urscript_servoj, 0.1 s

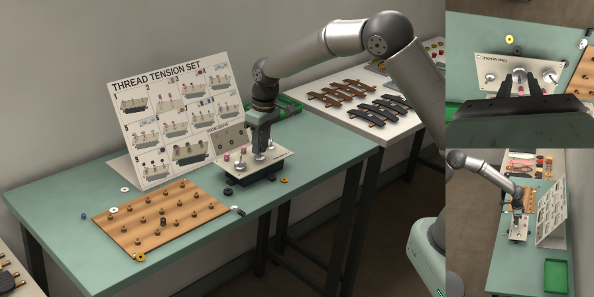R joints 30 38 -20 91 15 54 -11, 442 -397 943, 0 0 -100, 70 71 0, 32. Torso joints 517. Base. Camera 745 866 1685, -13 -85 -50, -99 13 4
servoj([0.5308, 0.6553, -0.3544, 1.5856, 0.2630, 0.9469, -0.1967])
rq_move(180)
set_torso([0.517])
set_base([0.000, 0.000, 0.0000])

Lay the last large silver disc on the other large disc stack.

servoj([0.5348, 0.6739, -0.3476, 1.5968, 0.2702, 0.9160, -0.2019])
rq_move(190)
set_base([0.000, 0.000, -0.0002])
